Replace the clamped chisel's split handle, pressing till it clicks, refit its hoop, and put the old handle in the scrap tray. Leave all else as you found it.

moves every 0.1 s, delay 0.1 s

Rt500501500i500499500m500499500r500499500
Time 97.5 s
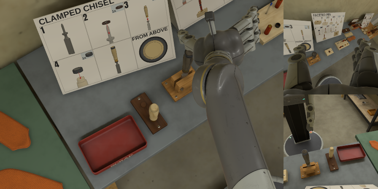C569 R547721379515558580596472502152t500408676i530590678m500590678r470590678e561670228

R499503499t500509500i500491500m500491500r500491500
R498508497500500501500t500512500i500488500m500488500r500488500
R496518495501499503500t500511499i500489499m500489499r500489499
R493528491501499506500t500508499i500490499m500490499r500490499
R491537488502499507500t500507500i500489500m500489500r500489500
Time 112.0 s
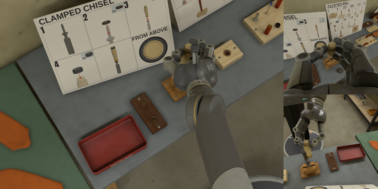C569 R532755382494555583600500507024t500478674i530516676m500526678r470518677e554673238

R504503505
hold
hold
Rt500518493i500494498m500481494r500490496
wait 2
R500501501499500499500
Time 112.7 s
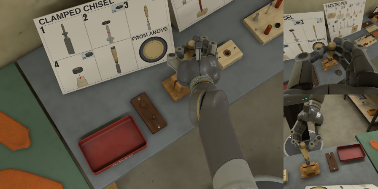C569 R533756383494555583600500507024t500478674i530516676m500526678r470518677e554672240

R500503501499500498500
R500506501499500497500
R499507501
R499508501499500499500
R501510501
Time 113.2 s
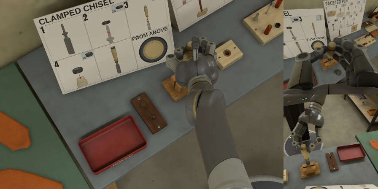C569 R533759383496556583600497507024t500478674i530516676m500526678r470518677e552674240

R501512500
R500515499
R500517500
R500518500
R500515500
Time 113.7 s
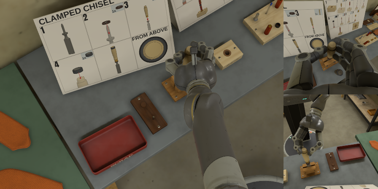C569 R533768383496557582600497507024t500478674i530516676m500526678r470518677e549677244

R500510500
R500508500
R500509500
R500509500
Rt500520492i500493498m500485496r500491498
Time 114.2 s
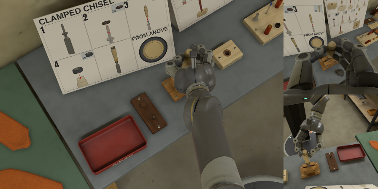C569 R533771383496556583600497507024t500478674i530516677m500526678r470518677e548678245

hold
hold
R500505500
R500502501
R500499501
R500497501
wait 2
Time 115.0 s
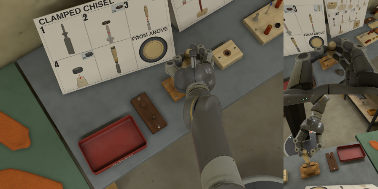C569 R533770383496557582600497507024t500479674i530516677m500526678r470518678e548677245

Rt500513496i500499500m500488498r500497499
Rt500495505i500515505m500507504r500525506
Rt500463510i500567503m500531506r500562503
Rt500441505i500597486m500548503r500590488
Rt500441499i500578482m500550498r500572481
R500500499t500456492i500541482m500536493r500548477
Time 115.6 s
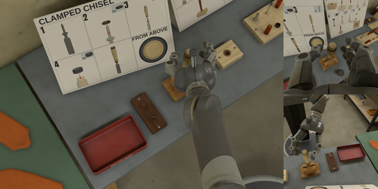C569 R533770384496557582600497507099t500441684i530591678m500562685r470589678e548677245

Ri500516489m500520494
Rt500489496i500513490r500513490
Rt500494498i500511491
R501500497t500505499i500507494m500492500
R501500491t500511499m500488500
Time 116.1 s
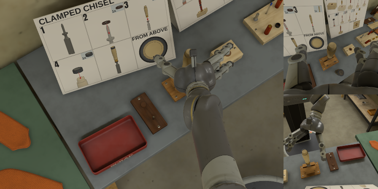C569 R533770383496557582600497507152t500409677i530622659m500590678r470623658e548677244

R502500481m500489500
R505502469t500508498m500490499
R510507461t500507499m500490499
R516515458501500501500t500507500m500489500
R522523463502501501500t500507500m500488500
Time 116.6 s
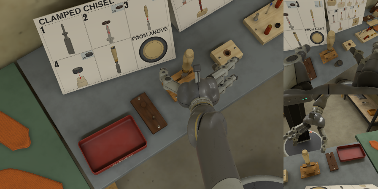C569 R536772368495557582600497507124t500423676i530624657m500570678r470624657e554679228

R526528470502501501500t500508500m500488500
R524527477501500501500t500508500m500488500e503502494
R520521484500500501500t500508500m500488500e500501499
R513514490t500508500m500488500e499501500
R507508494500501500500t500509500m500488500e499501501
